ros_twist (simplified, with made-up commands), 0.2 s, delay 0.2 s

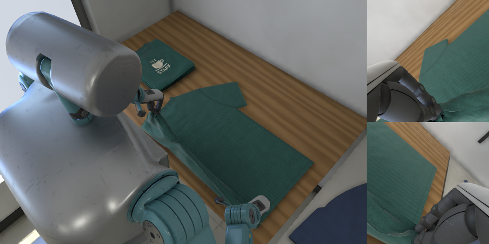R 312 -279 899, 0 0 -100, 99 -14 0, 0, tips 13 35 125, 22 48 125, 4 50 127. L 328 227 1006, 0 0 -100, -100 -3 0, 0, tips 12 -43 123, 21 -43 123, 3 -50 126. Base. Camera -51 -389 1888, 38 46 -80, 72 -69 -6

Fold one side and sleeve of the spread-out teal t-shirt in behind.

right_twist: {linear: {x: 0.030, y: 0.001, z: -0.012}, angular: {x: 0.02, y: 0.04, z: -0.22}}
right_gripper: {position: 0.000}
right_thumb: {thumb_x: 0.000, thumb_y: 0.000, thumb_z: 0.000}
right_index: {index_x: 0.000, index_y: 0.000, index_z: 0.000}
right_middle: {middle_x: 0.000, middle_y: 0.000, middle_z: 0.000}
left_twist: {linear: {x: 0.081, y: -0.004, z: -0.020}, angular: {x: 0.00, y: 0.06, z: 0.07}}
left_gripper: {position: 0.000}
left_thumb: {thumb_x: 0.000, thumb_y: 0.000, thumb_z: 0.000}
left_index: {index_x: 0.000, index_y: 0.000, index_z: 0.000}
left_middle: {middle_x: 0.000, middle_y: 0.000, middle_z: 0.000}
cmd_vel: {linear: {x: 0.000, y: 0.000}, angular: {z: 0.00}}
